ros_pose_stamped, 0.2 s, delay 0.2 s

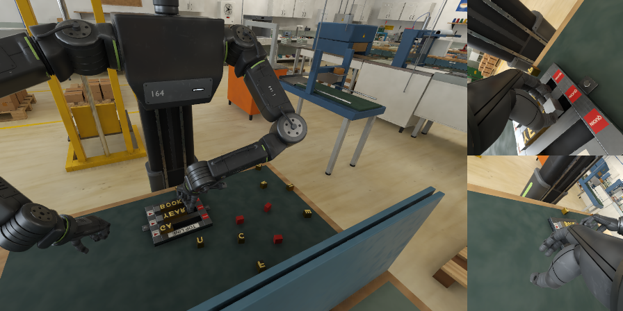R 251 -304 929, 0 0 -100, -62 78 0, 37, tips 12 15 104, 20 65 106, 6 64 105, -8 34 55, -18 33 50. L 198 -21 898, 8 -19 -98, 100 -3 9, 19, tips 13 -22 104, 20 -54 105, 6 -54 105, -9 -36 47, -18 -35 43. Base. Camera 751 -171 1474, -73 42 -54, 46 88 5
right_pose: {position: {x: 0.2508, y: -0.3043, z: 0.9289}, orientation: {x: -0.329, y: 0.944, z: 0.001, w: 0.002}}
right_gripper: {position: 0.0371}
right_thumb: {thumb_x: 0.0122, thumb_y: 0.0147, thumb_z: 0.1044}
right_index: {index_x: 0.0203, index_y: 0.0646, index_z: 0.1056}
right_middle: {middle_x: 0.0058, middle_y: 0.0640, middle_z: 0.1049}
right_ring: {ring_x: -0.0084, ring_y: 0.0336, ring_z: 0.0552}
right_little: {little_x: -0.0177, little_y: 0.0333, little_z: 0.0495}
left_pose: {position: {x: 0.1982, y: -0.0205, z: 0.8982}, orientation: {x: 0.718, y: 0.689, z: -0.036, w: 0.098}}
left_gripper: {position: 0.0194}
left_thumb: {thumb_x: 0.0126, thumb_y: -0.0222, thumb_z: 0.1040}
left_index: {index_x: 0.0196, index_y: -0.0543, index_z: 0.1049}
left_middle: {middle_x: 0.0055, middle_y: -0.0540, middle_z: 0.1051}
left_ring: {ring_x: -0.0087, ring_y: -0.0362, ring_z: 0.0468}
left_little: {little_x: -0.0183, little_y: -0.0352, little_z: 0.0426}
base: {forward: 0.0000, left: 0.0000, turn_left: 0.000}

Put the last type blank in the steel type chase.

right_pose: {position: {x: 0.2508, y: -0.3043, z: 0.9288}, orientation: {x: -0.329, y: 0.944, z: 0.001, w: 0.002}}
right_thumb: {thumb_x: 0.0123, thumb_y: 0.0146, thumb_z: 0.1044}
right_index: {index_x: 0.0203, index_y: 0.0650, index_z: 0.1055}
right_middle: {middle_x: 0.0057, middle_y: 0.0638, middle_z: 0.1049}
right_little: {little_x: -0.0175, little_y: 0.0333, little_z: 0.0491}
left_pose: {position: {x: 0.2008, y: -0.0236, z: 0.8909}, orientation: {x: 0.714, y: 0.693, z: -0.077, w: 0.060}}
left_gripper: {position: 0.0045}
left_thumb: {thumb_x: 0.0130, thumb_y: -0.0358, thumb_z: 0.1001}
left_index: {index_x: 0.0188, index_y: -0.0479, index_z: 0.1031}
left_middle: {middle_x: 0.0051, middle_y: -0.0465, middle_z: 0.1023}
left_ring: {ring_x: -0.0090, ring_y: -0.0356, ring_z: 0.0465}
left_little: {little_x: -0.0179, little_y: -0.0352, little_z: 0.0426}
